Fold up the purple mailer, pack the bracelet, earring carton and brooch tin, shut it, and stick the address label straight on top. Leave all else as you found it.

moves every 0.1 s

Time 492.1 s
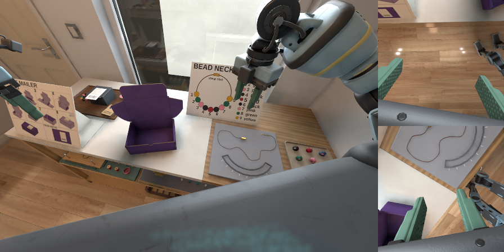C549 R546568336500600500554500416043e613542310 L387565323500600500589500454104e369537253 E487549

B500512490
B500514489
B499515487
B499517486
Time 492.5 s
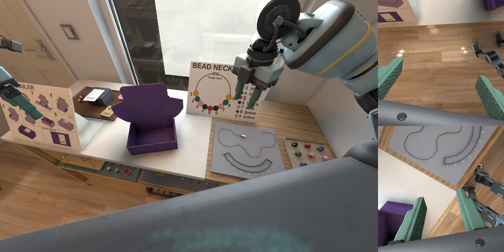C549 R546568336501600500554500416043e613542310 L387565323500600500589500454104e370537253 E487549

R500499499 B499519485
B499520483
B498522482
B498523481
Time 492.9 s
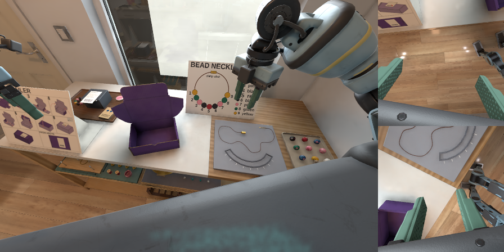C549 R546568336500600500554500416043e613542311 L387565323500600500589500454104e370537253 E487549

B499525479
B499526478
B499528477
B499529476
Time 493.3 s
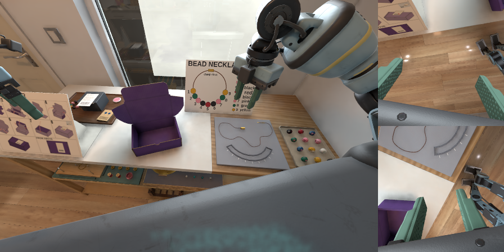C549 R546568336500600500554500416043e613542311 L387565323500600500589500454104e370537253 E487549

B499531475
B498532474
B498533473
B498534472
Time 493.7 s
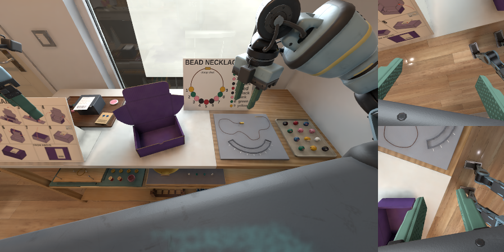C549 R546568336500600500554500416043e613542312 L387564323500600500589500454104e371537253 E487549

L500500500 B499535471
B499535470
B498537470
B498538469
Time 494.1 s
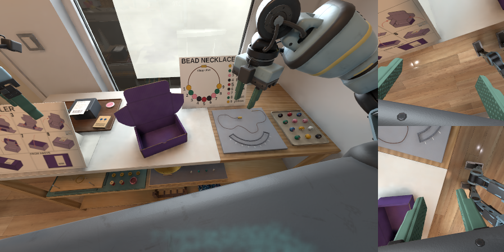C549 R546568336500600500554500416043e613542311 L387565323500600500589500454104e371537253 E487549

B498539468
B499539467
B499539468
B498540467
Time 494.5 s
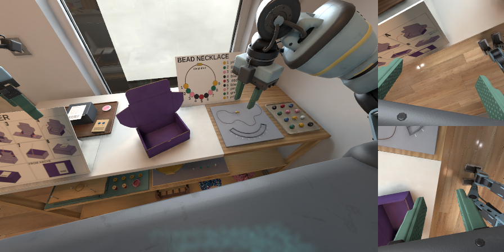C549 R546568336500600500554500416043e614542312 L387565323500600500589500454104e371537253 E487549

B498541466
B498541466
B499541467
B499541466
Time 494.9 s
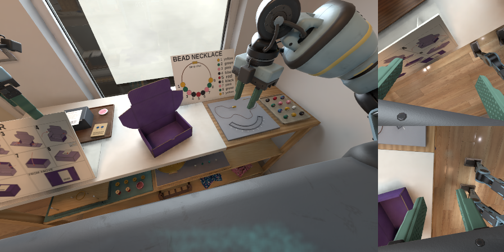C549 R546568336500600500554500416043e614542312 L387564323500600500589500454104e371537253 E487549

B498541465
B498541466
B498542466
B498542466
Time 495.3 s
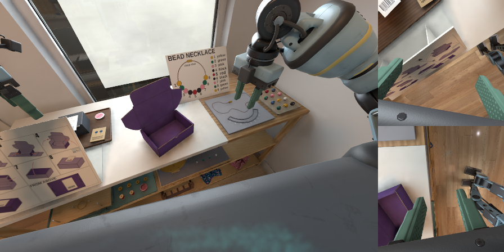C549 R546568336500600500554500416043e613542312 L387564323500600500589501454104e371537253 E487549

B499541466
B499540467
B498541466
B498540467
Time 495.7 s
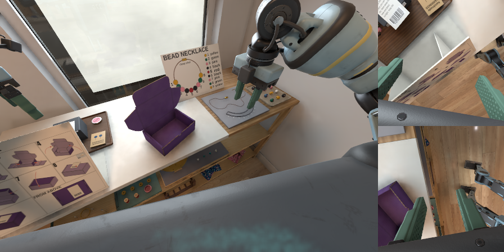C549 R546568336500600500554500416043e613542312 L387564323500600500589500454104e371537252 E487549

B498540467
B499539468
B499538469
B499537469
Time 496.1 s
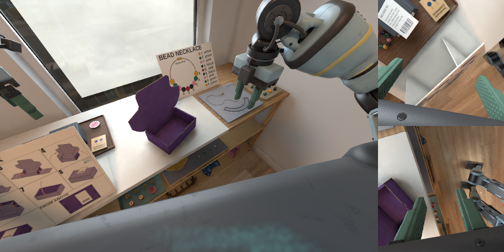C549 R546568336500600500554500416043e614542312 L387565323500600500589500454104e371537253 E487549

B498537469
B498536470
B498535472
B498533473
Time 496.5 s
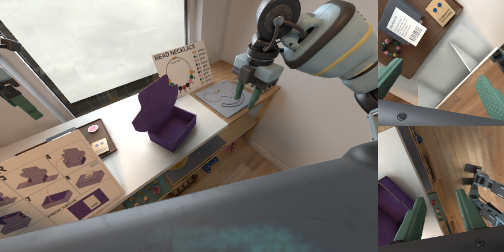C549 R546568336500600500554500416043e614542312 L387564323500600500589500454104e371537253 E487549

B499532473
B499531474
B499530475
B498529476
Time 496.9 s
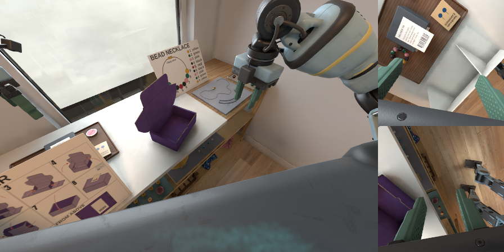C549 R546568336500600500554500416043e613542311 L387565323500600500589500454104e371537253 E487549

B498528477
B499526479
B499524480
B499523481
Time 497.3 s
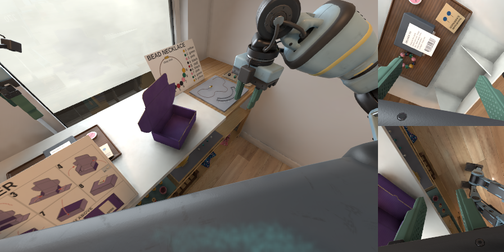C549 R546568336500600500554500416043e613542311 L387565323500600500589500454104e370537253 E487549

B499521482
B499520484
B499518485
B499517486
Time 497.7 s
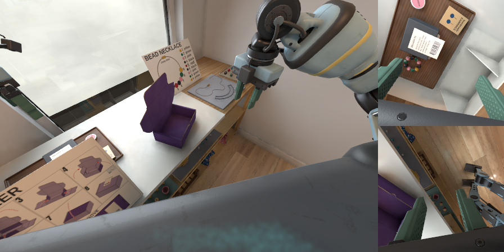C549 R546568336500600500554500416043e613542310 L387564323500600500589500454104e369537254 E487549

B499515488
B499513489
B499511491
B499510492
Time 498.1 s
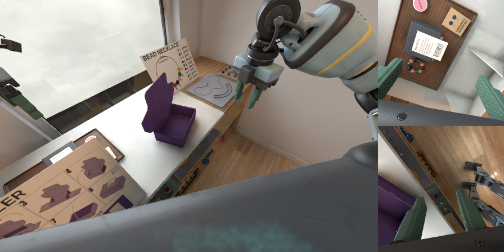C549 R546568336501600500554500416043e613542310 L387564323500600500589500454104e370537254 E487549

B499508494
B500506495
B500504497
B500502498
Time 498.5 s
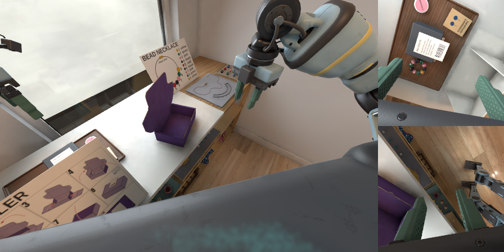C549 R546568336501600500554500416043e613542310 L387565323500600500589500454104e369537254 E487549

hold
hold
hold
hold
hold
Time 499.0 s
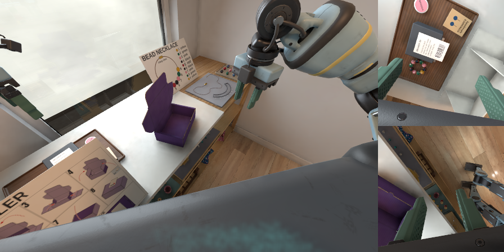C549 R546568336500600500554500416043e613542310 L387564323500600500589500454104e369537254 E487549

Le499494498
Le499487496
Le500483496
Le500482494
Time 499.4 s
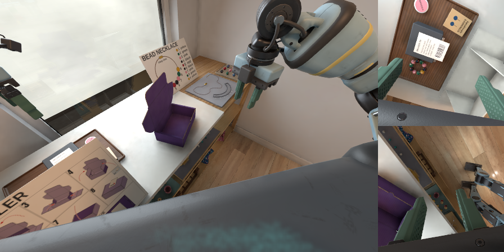C549 R546568336500600500554500416043e612542310 L387564323499600500589501454104e369533252 E487549

Le500484494
Le501484496
Le502483496
Le502483496
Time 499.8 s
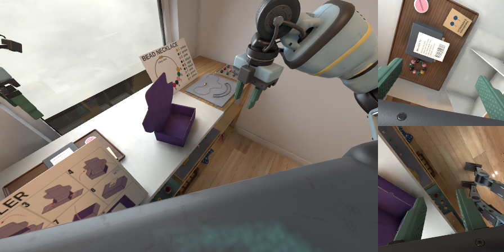C549 R546568336500600500554500416043e612542310 L387565324500600500589501454104e369526250 E487549

Le503483497
Le503484496
Le504482496
Le504485497
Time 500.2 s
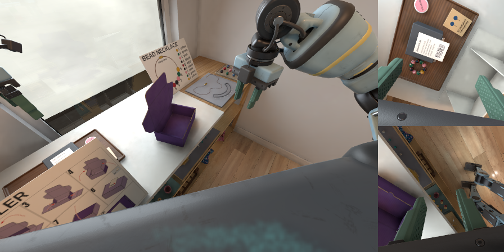C549 R546568336501600500554500416043e612542310 L387565324500600500589500454104e371518249 E487549

hold
hold
hold
hold
L497503497
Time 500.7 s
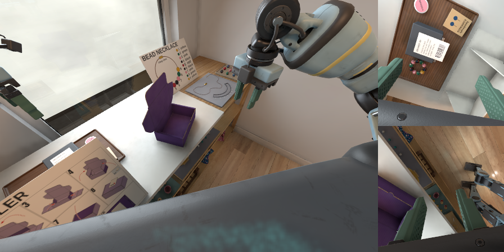C549 R546568336501600500554500416043e613542310 L387565324500600500589501454104e371516249 E487549

L486519488501496500500
L474537478502493499500
L467546472503491498500
L466547471504491499500
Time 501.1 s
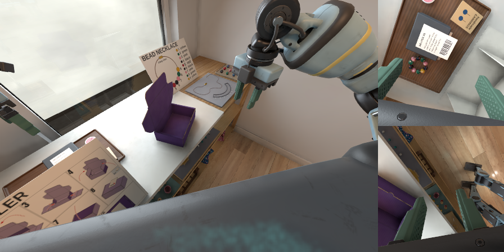C549 R546568336500600500554500416043e613542310 L378578316501600503593500462104e365524238 E487549

L468547472504491499500e485524461
L469546472504491499500e489522464
L468546472503491499500
L468545473503492499500
